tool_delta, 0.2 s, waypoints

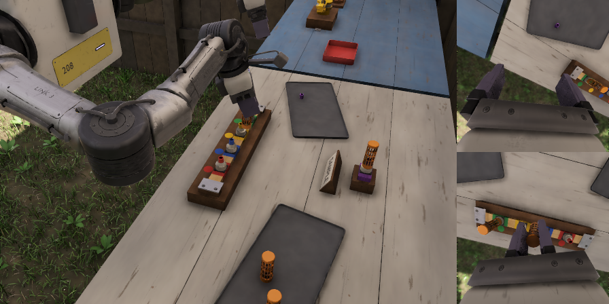R 48 478 752, 35 93 2, 5 0 -100, 21. L 95 422 1100, 31 95 0, -2 1 -100, 94. Camera 628, 0 63 78, 100 0 0

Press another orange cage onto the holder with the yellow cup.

R491465503502500495491 L500500500
